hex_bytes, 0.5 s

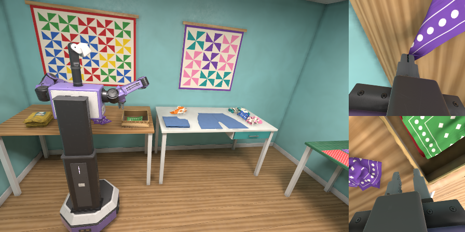R -514 685 1704, -2 98 22, 97 7 -22, 27. L -923 742 1817, -18 82 55, -20 52 -83, 1. Base. Camera 881, 4 39 92, 100 -9 0

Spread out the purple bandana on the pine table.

800800800800800800B7179C82885B81882E84AFFF800800800
